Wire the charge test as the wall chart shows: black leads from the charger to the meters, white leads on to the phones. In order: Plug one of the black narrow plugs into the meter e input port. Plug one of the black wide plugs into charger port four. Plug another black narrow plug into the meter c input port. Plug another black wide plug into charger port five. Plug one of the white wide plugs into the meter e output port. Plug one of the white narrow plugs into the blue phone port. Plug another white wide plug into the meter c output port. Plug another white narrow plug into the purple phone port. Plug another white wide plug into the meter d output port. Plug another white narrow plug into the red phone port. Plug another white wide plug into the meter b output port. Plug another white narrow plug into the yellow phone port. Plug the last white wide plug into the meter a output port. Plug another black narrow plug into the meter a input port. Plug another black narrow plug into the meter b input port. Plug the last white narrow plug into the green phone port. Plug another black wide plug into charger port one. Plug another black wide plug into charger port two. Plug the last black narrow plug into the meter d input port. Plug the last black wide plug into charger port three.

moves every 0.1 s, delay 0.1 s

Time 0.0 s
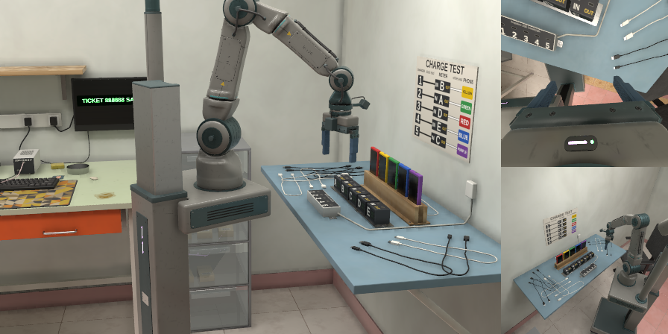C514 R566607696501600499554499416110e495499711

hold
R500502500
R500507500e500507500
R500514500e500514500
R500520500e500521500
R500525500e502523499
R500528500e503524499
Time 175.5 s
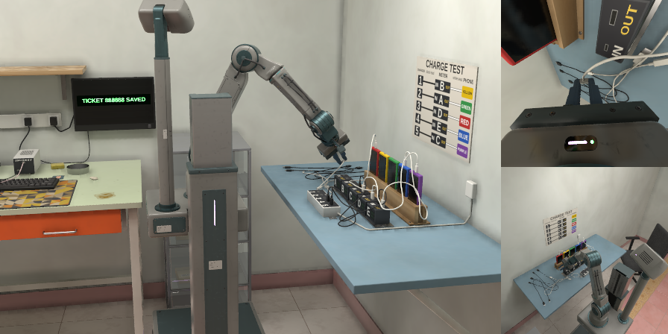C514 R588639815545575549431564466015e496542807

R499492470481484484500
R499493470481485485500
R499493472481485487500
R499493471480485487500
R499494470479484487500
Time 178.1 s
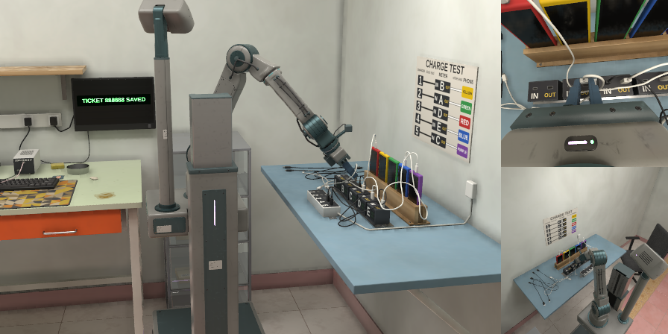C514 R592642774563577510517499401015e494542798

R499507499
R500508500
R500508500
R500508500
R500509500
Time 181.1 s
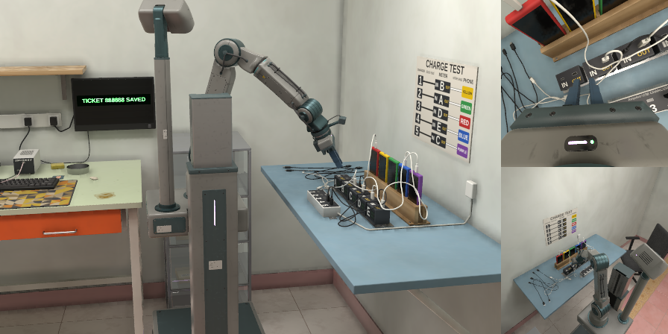C514 R581637790546588509480520404016e484538808

R495511539509524516500
R495511538508525516500
R495511538507525516500
R494511539506525516500
R494511540505526516500e517509519
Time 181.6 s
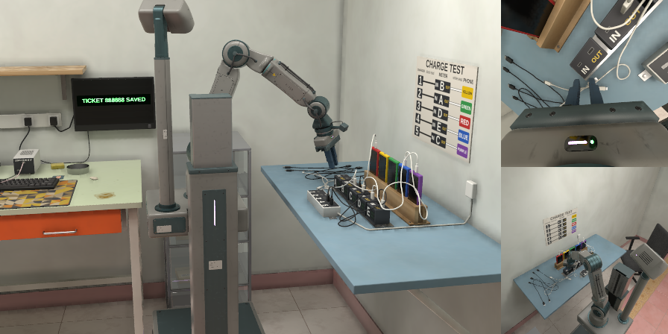C514 R578643812522597508435520427016e491540818

R494511541504527516500
R495511539502526515500
R495510536501524514500
R496507527501518511500
R497504518501512507500
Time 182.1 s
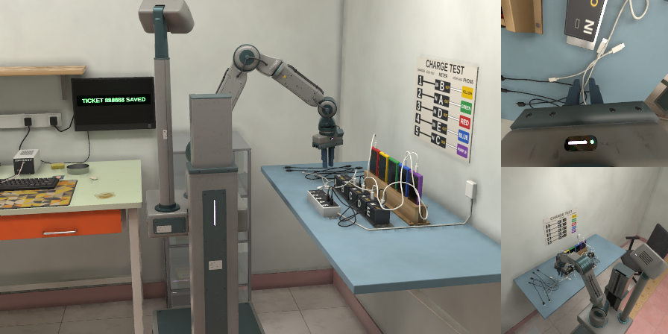C514 R575648829502600507409504459016e499546829

R499502509500506504500
hold
hold
hold
hold
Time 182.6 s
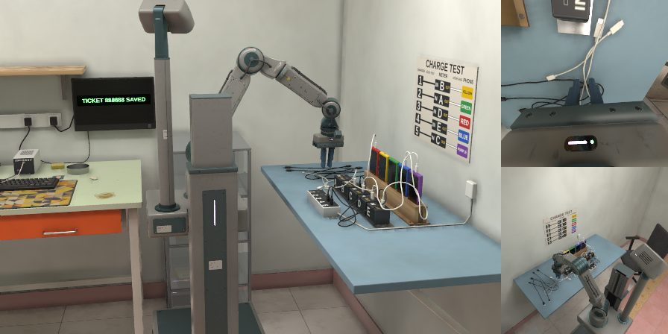C514 R575649832497600507406500466016e500547831

R500505500
R500511499501500499500
R500519499
R501525498
R501525500
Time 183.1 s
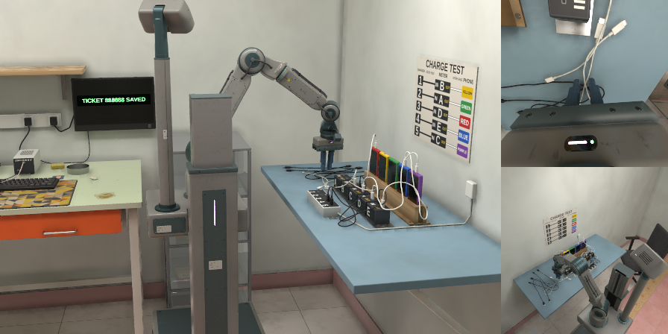C514 R575654832498600508406501466016e503549831

R500521500
R499513501
R500508501
hold
hold
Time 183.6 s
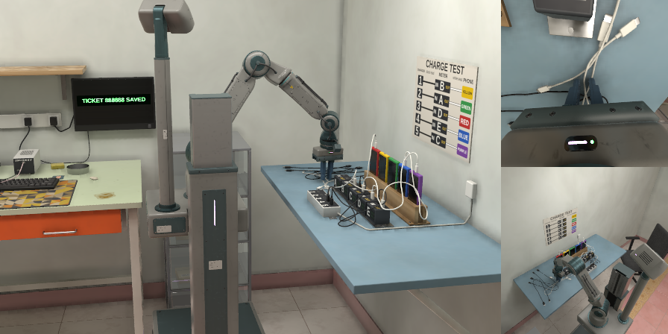C514 R575662832498600508406501466016e506551833

hold
R500500500501500500497
hold
R500500499500500500497
hold
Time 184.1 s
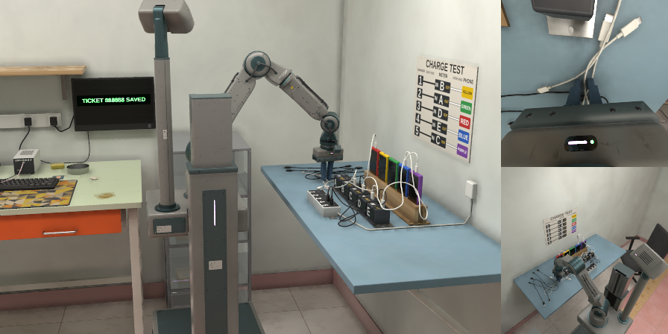C514 R575662832498600508406501466011e506551832

R500500500500500500497
hold
R500500500500500500497
hold
hold
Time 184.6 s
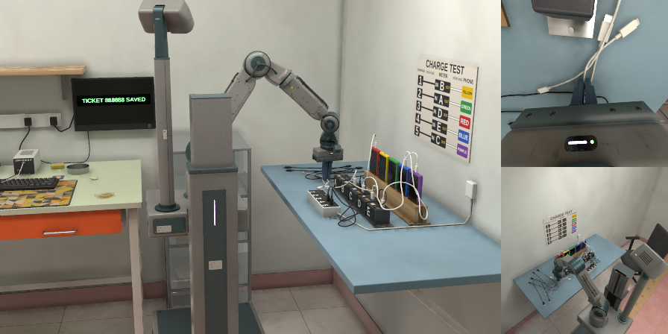C514 R575662832498600508406501466003e506551833

hold
hold
R500500500500500500508
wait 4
R499495500
R498489501
R496479502
R495471503
R493466502
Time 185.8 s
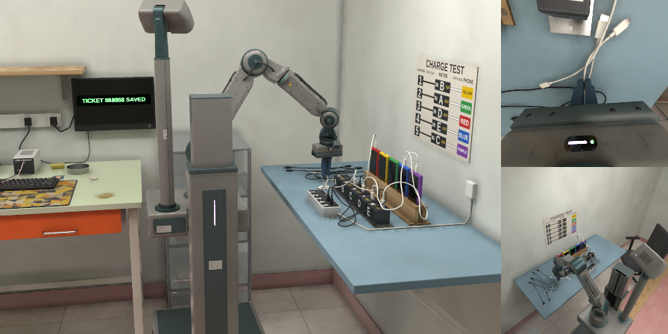C514 R574655833498600508406501466003e502548831

R489466502500502500500
R485468503500503500500
R482470502500504500500
R481471502500504500500
R481472502500504500500
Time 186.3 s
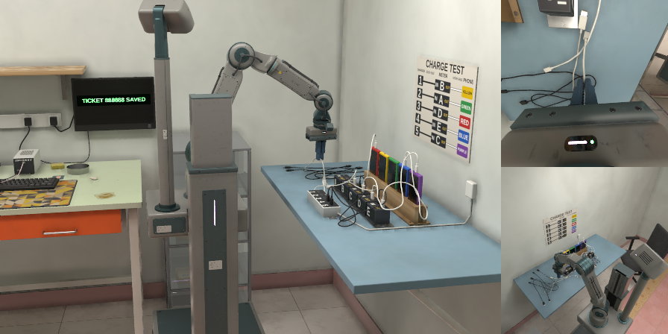C514 R567639834499600509404502471003e489541826

R485478502499503500500
R490486502500502501500
R496494501500501501500
R499498500
hold
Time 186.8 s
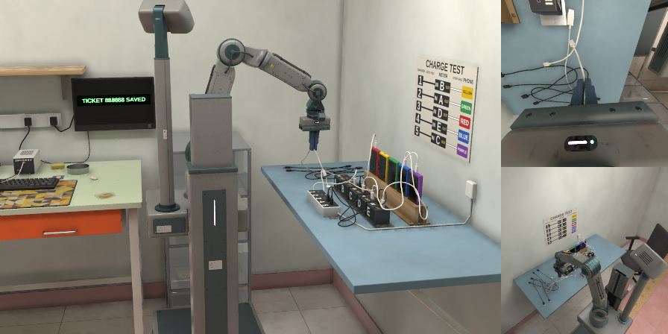C514 R562633834499600508403501474003e483539823

hold
hold
hold
hold
hold
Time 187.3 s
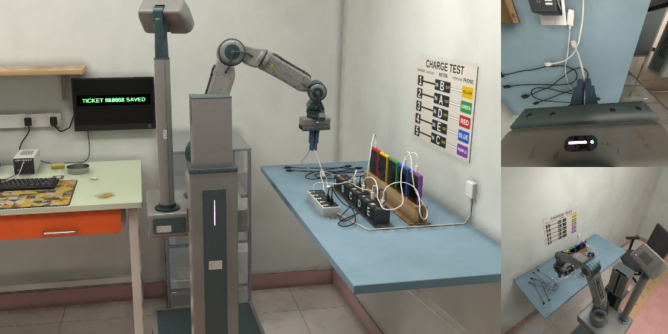C514 R562633834499600508403501474003e483539823

hold
R500500500500497500500
R501499500500492500500
R502498500500485499500
R502497501499480499500
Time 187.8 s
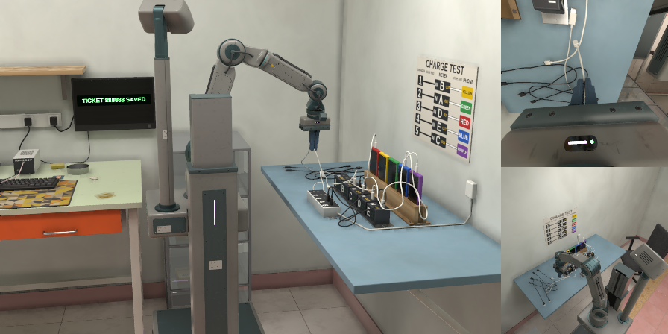C514 R562632834498600508407501464003e483539823

R502496501499476499500
R503496501499474500500
R503496500500473500500
R503496500500473500500
R503496500500473500500
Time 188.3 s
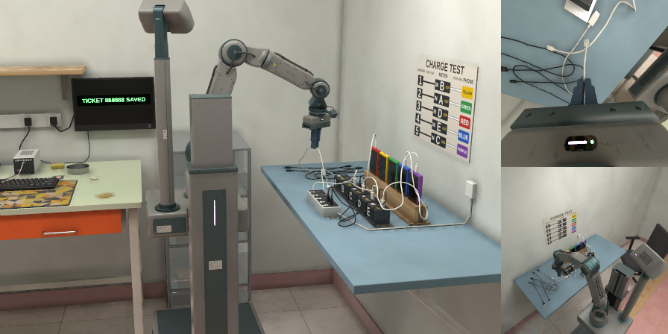C514 R564630835496600506431501427003e485539823

R503496501500472501500
R503496501500472501500
R502496501500472500500
R502497501501474500500
R502497500501477501500
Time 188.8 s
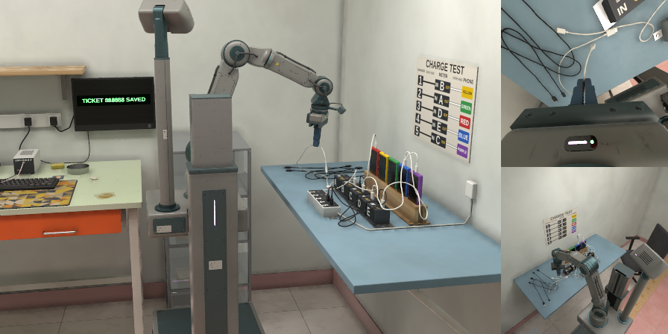C514 R565628835494600503473501404003e487540824

R502498500501482501500
R501498500500488500500
R501499500500494500500
hold
hold
